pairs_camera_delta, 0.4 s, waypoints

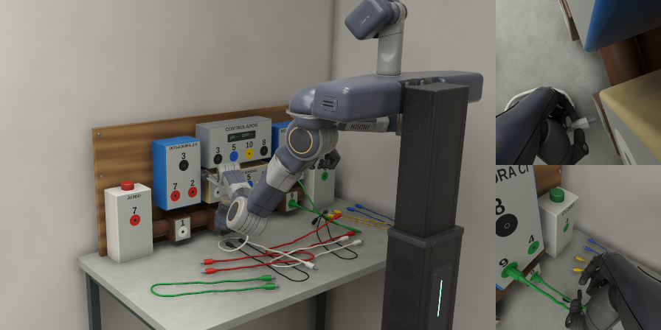R 234 19 2080, -39 85 36, 66 -2 75, 12, tips 17 27 106, 17 67 108, 6 43 74, -10 40 66, -21 39 59. L -54 206 2021, 34 43 84, 46 -85 25, 1, tips 18 -36 106, 18 -59 108, 6 -45 62, -10 -42 56, -22 -42 51. Base. Camera 769, 1 -97 -26

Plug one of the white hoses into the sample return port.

R: position x=+0 y=+0 z=+0 grip=+1 thumb thumb_x=+0 thumb_y=+0 thumb_z=-1 index index_x=+0 index_y=-1 index_z=+0 middle middle_x=+0 middle_y=+0 middle_z=+0 ring ring_x=+0 ring_y=+0 ring_z=+0 little little_x=+0 little_y=+0 little_z=+0 | L: position x=-4 y=-2 z=+5 rotation rx=-0.2 ry=+0.5 rz=-0.3 grip=-1 thumb thumb_x=+5 thumb_y=-28 thumb_z=-21 index index_x=+7 index_y=+29 index_z=-23 middle middle_x=+0 middle_y=+0 middle_z=+0 ring ring_x=+0 ring_y=+0 ring_z=+0 little little_x=+0 little_y=+0 little_z=+0 | base forward=+0 left=+0 turn_left=+0.0
